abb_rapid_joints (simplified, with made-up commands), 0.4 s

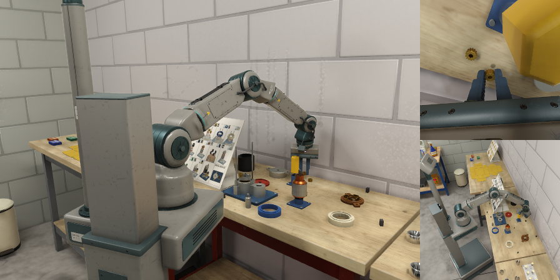R joints 19 63 -16 62 26 49 -46, 689 -301 33, 17 1 -98, -8 100 0, 15. Torso joints 579. Base. Camera -725 -473 500, 89 39 -22, 39 -92 -3
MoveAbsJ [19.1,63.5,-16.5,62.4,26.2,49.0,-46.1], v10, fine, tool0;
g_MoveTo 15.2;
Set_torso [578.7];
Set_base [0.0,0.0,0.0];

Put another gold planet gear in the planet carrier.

MoveAbsJ [17.7,54.6,-18.4,65.3,25.0,55.8,-47.8], v300, fine, tool0;
g_MoveTo 0.0;
Set_base [-0.1,0.0,0.0];
